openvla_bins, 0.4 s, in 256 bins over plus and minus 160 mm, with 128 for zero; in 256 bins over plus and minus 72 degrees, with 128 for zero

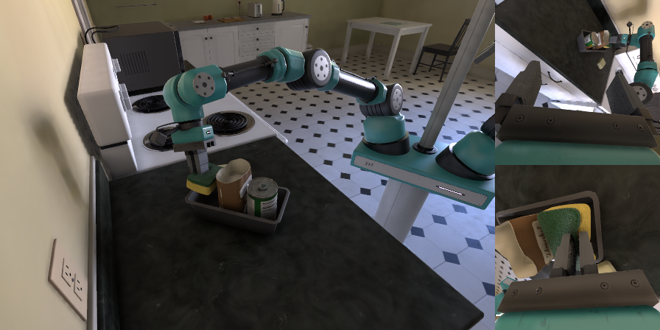R -123 8 666, 16 97 20, -90 6 44, 9. L 515 -183 518, -78 62 -3, -62 -77 15, 94. Camera 526, -3 -81 -59

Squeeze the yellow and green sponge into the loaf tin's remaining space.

132 138 132 129 127 130 18 128 128 128 128 128 128 255
